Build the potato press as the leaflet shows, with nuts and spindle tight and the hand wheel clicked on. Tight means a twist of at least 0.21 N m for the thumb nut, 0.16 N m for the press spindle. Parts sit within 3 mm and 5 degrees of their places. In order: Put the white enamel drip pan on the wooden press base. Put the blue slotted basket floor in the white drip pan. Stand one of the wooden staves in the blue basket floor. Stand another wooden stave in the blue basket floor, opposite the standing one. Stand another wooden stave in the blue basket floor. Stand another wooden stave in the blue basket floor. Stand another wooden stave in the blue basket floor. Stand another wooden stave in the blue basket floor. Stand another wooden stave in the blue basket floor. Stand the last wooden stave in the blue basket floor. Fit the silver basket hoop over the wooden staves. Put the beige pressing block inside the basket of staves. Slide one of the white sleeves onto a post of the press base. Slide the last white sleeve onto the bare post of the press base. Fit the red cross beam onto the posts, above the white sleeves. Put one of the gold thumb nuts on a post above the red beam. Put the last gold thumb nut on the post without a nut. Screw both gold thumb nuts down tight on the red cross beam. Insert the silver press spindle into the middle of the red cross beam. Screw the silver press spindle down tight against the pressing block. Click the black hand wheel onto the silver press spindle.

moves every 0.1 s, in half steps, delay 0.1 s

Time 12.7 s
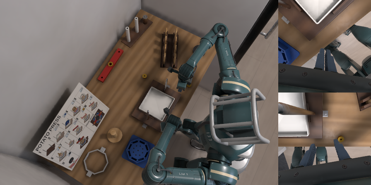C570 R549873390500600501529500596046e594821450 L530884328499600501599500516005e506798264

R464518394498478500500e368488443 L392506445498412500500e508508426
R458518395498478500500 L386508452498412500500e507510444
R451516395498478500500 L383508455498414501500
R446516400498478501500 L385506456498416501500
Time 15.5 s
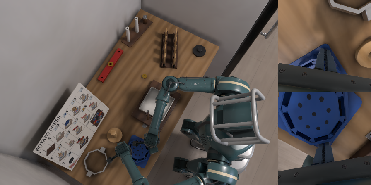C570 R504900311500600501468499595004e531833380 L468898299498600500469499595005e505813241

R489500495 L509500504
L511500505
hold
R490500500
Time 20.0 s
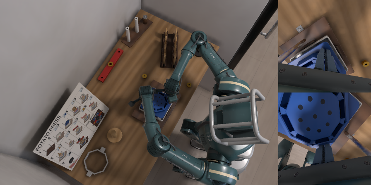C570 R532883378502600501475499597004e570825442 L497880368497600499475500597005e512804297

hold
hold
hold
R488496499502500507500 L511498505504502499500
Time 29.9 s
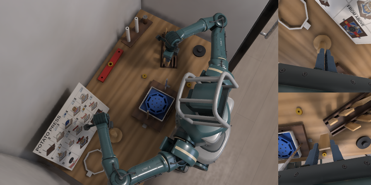C570 R531857430501600501549499587031e594819466 L445865330500600500499500600005e469800259

R434504398498578501500
R442504391498578500500
R453504388498578500500e394466455
R464504384500578502500
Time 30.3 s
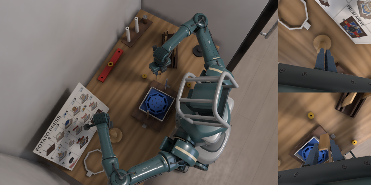C570 R516858407501600501589499546031e567813461 L445865330500600500499500600005e469800259

R476504381500578502500
R484504379498576501500
R488506382498574501500
R490506390498568500500
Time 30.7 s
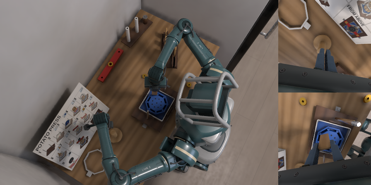C570 R510859381500600501599500489031e546805447 L445865330500600500499500600005e469800259

R492514416498550500500
R494522447500532502500
R498516475498518501500
hold
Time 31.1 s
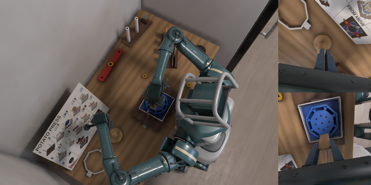C570 R508862362500600501588500452031e534801433 L445866330500600500499500600005e469800259

hold
hold
R495510503502500499500
R493518504
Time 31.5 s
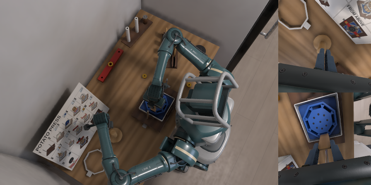C570 R508863361500600499586500450031e533802433 L445865330500600500499500600005e469800259

R493520502
R496518501
R500520500
R500520500
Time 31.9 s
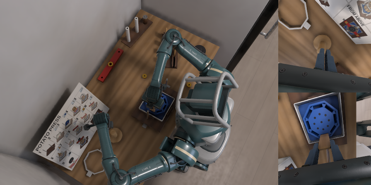C570 R507867362501600501586500450031e532804432 L445865330500600500499500600005e469800259

R500522500
R500520500
R500512500
hold
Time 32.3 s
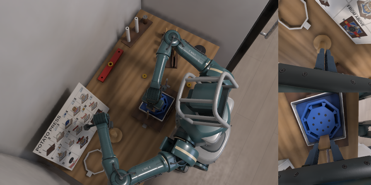C570 R507871362501600501586500450031e531806432 L445865330500600500499500600005e469800259

hold
R500502500500500500511
hold
hold
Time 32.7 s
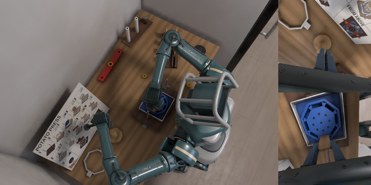C570 R507872362500600501586500450040e531806432 L445866330500600500499500600005e469800259

hold
R500490500
R500470500e505478495
R502456507502504500500
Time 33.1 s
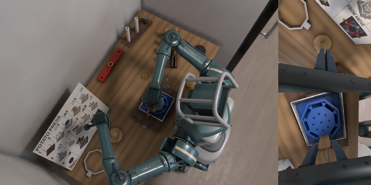C570 R507870362501600501586500450042e531806432 L445865330500600500499500600005e469800259

R506452518502512499500
R511466546503532497500
R519488583505558497500
R525502607505574495500
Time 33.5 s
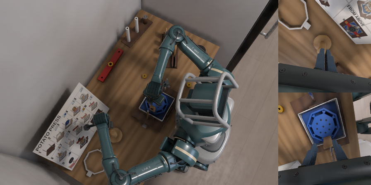C570 R509862369502600502576500435042e536800435 L445866330500600500499500600005e469800259

R530506614504580493500
R529506616504576493500
R529506616504566493500e594510560
R530506614502554492500e595514550
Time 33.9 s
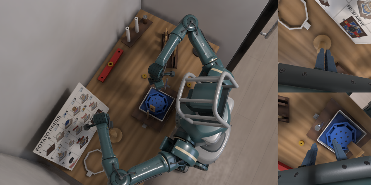C570 R515863395508600502528500404042e554801452 L445866330500600500499500600005e469800259

R527506616502544492500e592520543
R527506616502530492500e586526535
R527506616500518492500e578526525
R527506618500512492500e573526520
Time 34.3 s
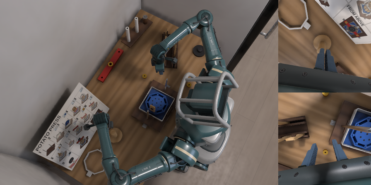C570 R522865420514599499498499400042e575806461 L445865330500600500499500600005e469800259

R527504616502508492500e561522513
R523512598502504492500e545520509
R515520572501502494500e528516505
R508520543
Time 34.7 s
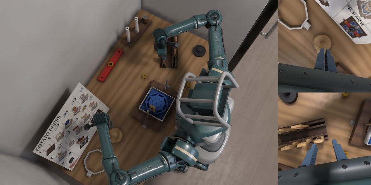C570 R528867443520598498491499400042e589811465 L445865330500600500499500600005e469800259

R502510517
R500502502500500500500
hold
R500500500
R500506500
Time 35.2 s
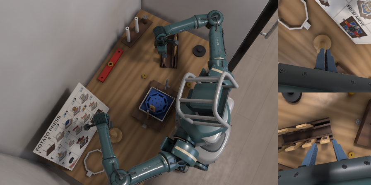C570 R529869447521598498491500400042e591812465 L445865330500600500499500600005e469800259

R500518500502502499500
R500528500
R498532500
R498532500
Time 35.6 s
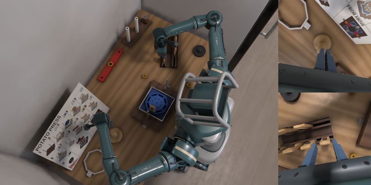C570 R529873447521598499490501400042e590814465 L445865330500600500499500600005e469800259

R500532498
R500526500
hold
R500502500500500500495
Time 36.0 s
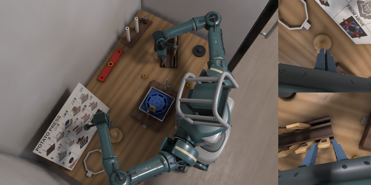C570 R529879447522598499491501400042e589816466 L445865330500600500499500600005e469800259

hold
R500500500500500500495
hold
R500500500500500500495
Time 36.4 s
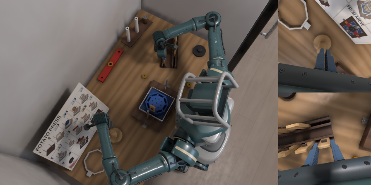C570 R529879447522598499490501400032e589816466 L445865330500600500499500600005e469800259

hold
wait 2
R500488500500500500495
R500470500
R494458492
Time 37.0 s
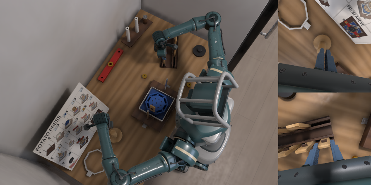C570 R529879447522598499491501400031e589816466 L445865330500600500499500600005e469800259

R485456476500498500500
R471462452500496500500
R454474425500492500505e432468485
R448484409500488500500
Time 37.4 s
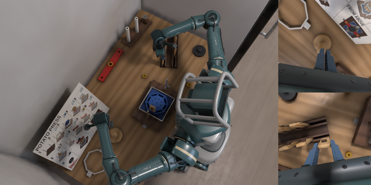C570 R525869441521598499492501400032e585812465 L445865330500600500499500600005e469800259

R448486401500484500505
R460484395498470500500
R477484393498454500500
R499486395498436501500
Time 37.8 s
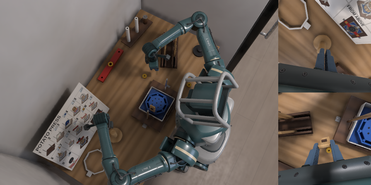C570 R514866420521598502507501400031e566806459 L445866330500600500499500600005e469800259

R517486397500418502500e442476461
R528486402500412500500e444474458
R529488408500416500500e447480456
R524496428498430500500e456490462
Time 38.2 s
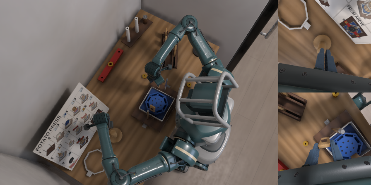C570 R516863397516598514560501420031e552801450 L445865330500600500499500600005e469800259

R516510450498452500500
R509514473498474500500
R502508490
hold
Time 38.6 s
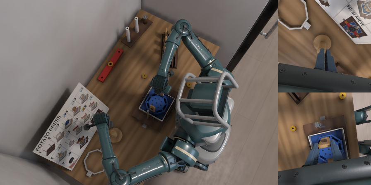C570 R520863385510598518586500450031e544800444 L445865330500600500499500600005e469800259

hold
R500510502
R501518502500502500500
R502520500
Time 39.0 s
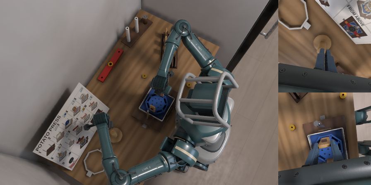C570 R520865385510598518587500450031e544801444 L445865330500600500499500600005e469800259

R500522498
R500524498
R500522498
R500514498
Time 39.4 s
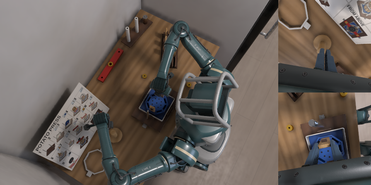C570 R520869384510598518586500450031e543803444 L445865330500600500499500600005e469800259

hold
hold
R502504500500500500511
hold
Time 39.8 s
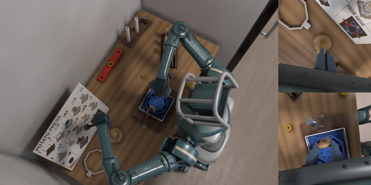C570 R520871384510598518586501450031e542804443 L445865330500600500499500600005e469800259

hold
hold
R500488500
R500470500
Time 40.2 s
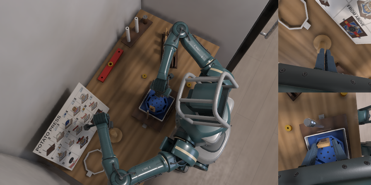C570 R521871384510598518586501450042e542804443 L445866330500600500499500600005e469800259

R495456505500502500500
R488452514498504500500
R474464537498510501500
R453486567498518501500
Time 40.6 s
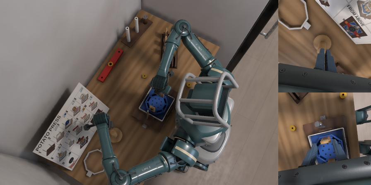C570 R519863386510598518586500448042e545801444 L445865330500600500499500600005e469800259

R439500590496524501500e540516537
R439506596495526503500e541516535
R456506603497530505500
R479508610497534505500
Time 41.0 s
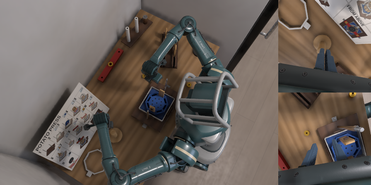C570 R508861404512599513576500435042e553803452 L445865330500600500499500600005e469800259

R510508610497536505500
R538508604497538505500
R559508597497538505500
R570508593499538506500e613518528
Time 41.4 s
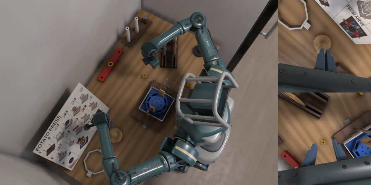C570 R509863427511599507555500417042e569809461 L445866330500600500499500600005e469800259

R573508590499536506500
R571506587498536508500
R571506589499536506500
R573506590499536506500
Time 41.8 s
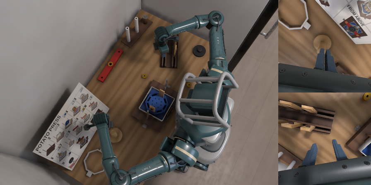C570 R525865448506600502529500404042e595815465 L445866330500600500499500600005e469800259

R571506589501536506500
R569508589501536506500
R558514576499530504500
R542522556500522502500
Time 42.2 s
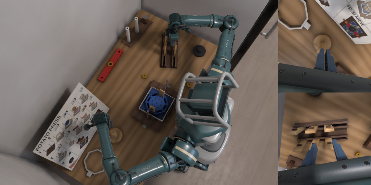C570 R541866468502600500502500400042e615822463 L445865330500600500499500600005e469800259

R523520530501512502500
hold
R500502500
hold
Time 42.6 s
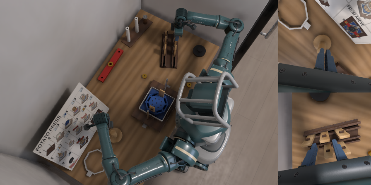C570 R548870475500600500491500400042e621825461 L445865330500600500499500600005e469800259

hold
R500512500500502498500
R500524500
R500530500
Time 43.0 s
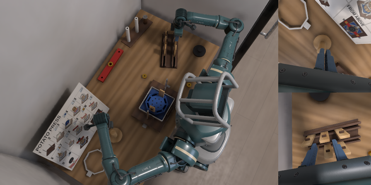C570 R547871475500600500491500400042e621825461 L445865330500600500499500600005e469800259

R500530500
R500530500
R500528500
R500518500
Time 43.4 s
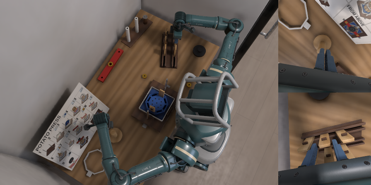C570 R547878475501600500491500400042e621826461 L445865330500600500499500600005e469800259

R500506500500500500495
hold
R500500500500500500495
hold
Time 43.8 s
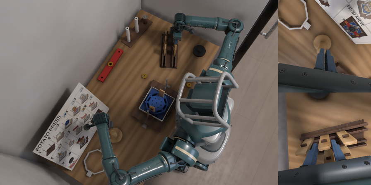C570 R547880475501600500491500400037e621826461 L445865330500600500499500600005e469800259

R500500500500500500495
hold
R500496500500500500495
R500478500
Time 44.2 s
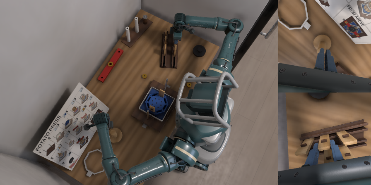C570 R547880475501600500491500400031e621826461 L445865330500600500499500600005e469800259

R500456500
R500432500
R502412499
R504394493e487476501
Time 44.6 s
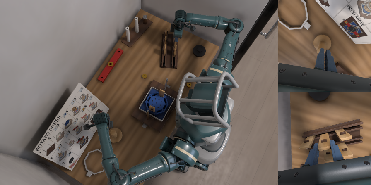C570 R547871475501600500490500400031e621825461 L445865330500600500499500600005e469800259

R507390479500502498500
R518416445500506498500
R529454408500508498500
R529488390500512500500
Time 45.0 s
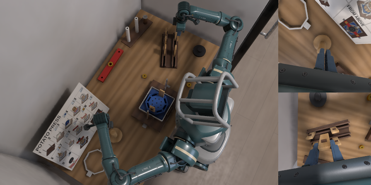C570 R549849469501600501488501401031e619821462 L445866330500600500499500600005e469800259

R523510382498514500500
R505520378498514500500
R489522376498514500500
R472522378498514500500e443458515
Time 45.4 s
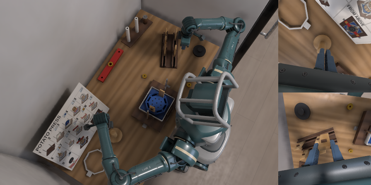C570 R553849444500600501479501402031e621821461 L445865330500600500499500600005e469800259

R461522383498514500500
R457520382498514500500
R455520382496514501500
R453520381496514501500e369434487
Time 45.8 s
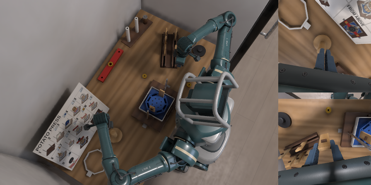C570 R546853418501600502469502405031e603810464 L445865330500600500499500600005e469800259

R453520381496514501500e362434468
R453520381498514501500e357440453
R453520381498514501500e359448435
R454520384496514499500
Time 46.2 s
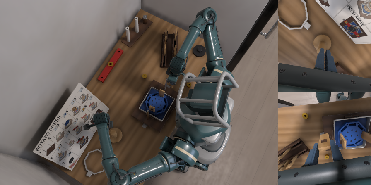C570 R535857393500600501459501409031e573796457 L445865330500600500499500600005e469800259

R456522386496514499500
R467526409498510501500
R477530441498506501500
R487522468496504501500
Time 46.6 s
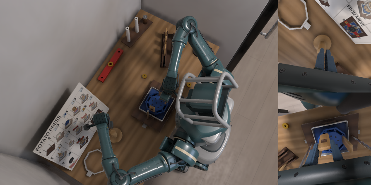C570 R527861371501600501451502413031e548789440 L445866330500600500499500600005e469800259

hold
hold
hold
R500510500
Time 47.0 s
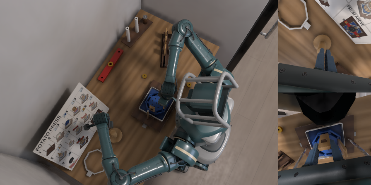C570 R525864367500600500449500414031e544789437 L445865330500600500499500600005e469800259

R500520500501500502500
R500524498
R499524498500500500500
R499524498
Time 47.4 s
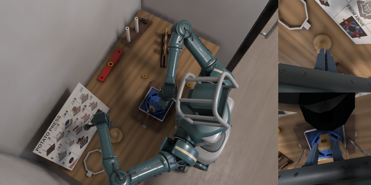C570 R525868366499600500449500414031e543790436 L445865330500600500499500600005e469800259

R499522498
R500514498
hold
hold
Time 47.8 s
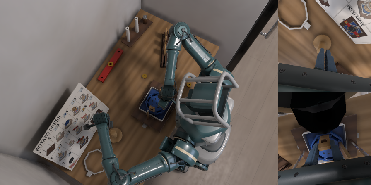C570 R525872366499600500449500414031e541792435 L445865330500600500499500600005e469800259

R500502500500500500511
hold
hold
hold
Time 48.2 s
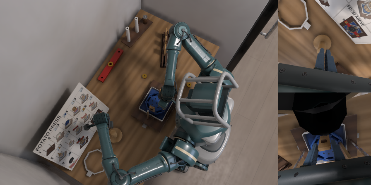C570 R525872366499600500449500414041e541792435 L445866330500600500499500600005e469800259

R500496500
R500480500
R500460500
R500440500
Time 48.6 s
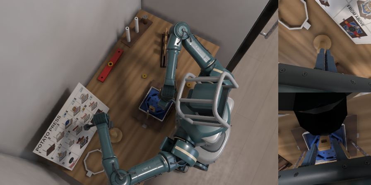C570 R525870366499600500449500414042e542792436 L445866330500600500499500600005e469800259

R499428504
R490424524500498500500
R479428551500494500500
R468462579498492500500
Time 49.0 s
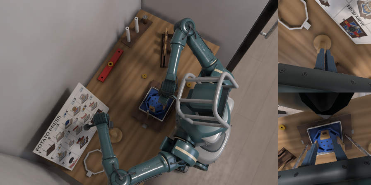C570 R524855368499600500449500414042e548787439 L445865330500600500499500600005e469800259

R461496600500490500500e551534560
R463516610500488500500e554540556
R471518612500488500500
R486518616502488500500
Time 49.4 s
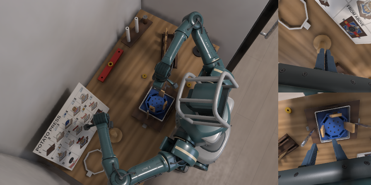C570 R516852389499600499456499410042e560793451 L445865330500600500499500600005e469800259

R498518619502488500500
R510518618502488500500
R519518616502488500500
R523518615500488500500e581534522
